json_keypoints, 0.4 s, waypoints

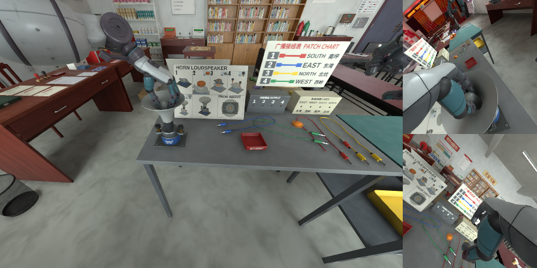R 661 -395 1144, 40 -13 -91, 91 12 39, 40, tips 22 17 145, 22 99 147, 9 54 93. L 717 231 1007, 0 1 -100, -16 99 2, 26, tips 18 -33 153, 31 -80 154, 6 -80 154. Base. Camera 251 12 1274, 74 11 -66, 14 -99 0
{"right": {"points": [612.7, -379.8, 1252.8, 633.9, -398.9, 1132.4, 688.3, -391.7, 1155.7], "thumb": [22.3, 16.7, 145.1], "index": [21.9, 99.2, 146.6], "middle": [8.6, 54.3, 92.7]}, "left": {"points": [717.6, 228.8, 1126.9, 713.7, 253.5, 1007.3, 721.0, 207.8, 1006.6], "thumb": [18.3, -33.2, 152.8], "index": [31.5, -79.7, 154.0], "middle": [5.6, -80.2, 154.3]}, "base": [0.0, 0.0, 0.000]}

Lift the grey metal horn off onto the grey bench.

{"right": {"points": [613.1, -379.3, 1252.1, 634.2, -398.8, 1131.8, 688.9, -391.8, 1155.1], "thumb": [21.3, 16.6, 145.1], "index": [21.4, 99.3, 146.0], "middle": [8.6, 54.0, 93.5]}, "left": {"points": [715.5, 228.5, 1126.1, 704.3, 240.8, 1006.2, 725.3, 217.0, 1006.0], "thumb": [25.9, -72.0, 138.7], "index": [29.7, -57.7, 146.0], "middle": [6.5, -66.2, 149.0]}, "base": [0.7, -0.7, 0.001]}
